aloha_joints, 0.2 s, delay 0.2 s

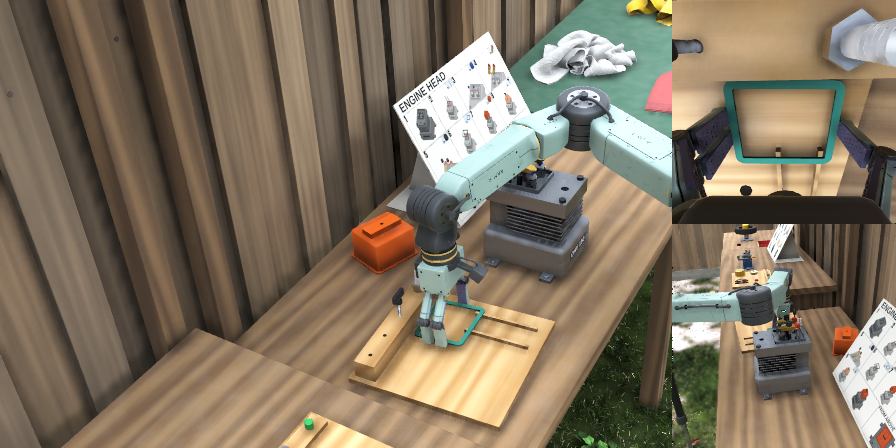R joints 9 97 -94 108 -80 86 -109, 551 329 19, -8 -4 -100, 44 -90 0, 112. Torso joints 618. Base. Camera -441 1065 1088, 73 -39 -56, -53 -84 -11
[0.159, 1.691, -1.640, 1.878, -1.393, 1.495, -1.900, 0.93, 0.618, 0.000, 0.000, 0.000]

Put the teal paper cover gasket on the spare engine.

[0.225, 1.750, -1.570, 1.907, -1.325, 1.533, -1.819, 0.90, 0.618, 0.000, 0.000, 0.000]
